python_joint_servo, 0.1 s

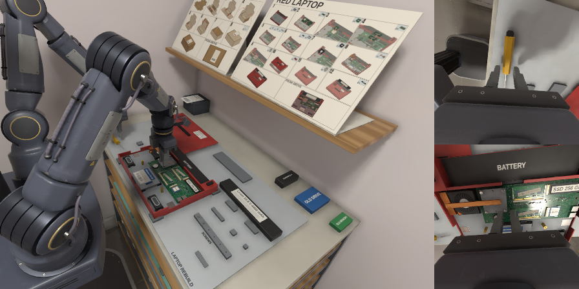R joints -33 44 0 97 -22 52 48, 425 21 64, 0 0 -100, 1 -100 0, 15. L joints -1 14 -17 127 -26 36 103, 328 298 42, 0 0 -100, 99 14 0, 29. Torso joints 458. Base. Camera 134 -632 620, 53 64 -55, 81 -58 10
right.servo_j([-0.572, 0.774, 0.005, 1.690, -0.380, 0.905, 0.837])
right.gripper.move(0.015)
left.servo_j([-0.014, 0.245, -0.305, 2.223, -0.451, 0.637, 1.795])
left.gripper.move(0.029)
torso.move(0.458)
base.move(0.000, 0.000, 0.000)

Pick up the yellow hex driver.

right.servo_j([-0.533, 0.683, 0.003, 1.733, -0.377, 0.941, 0.784])
left.servo_j([-0.007, 0.288, -0.317, 2.236, -0.471, 0.573, 1.812])
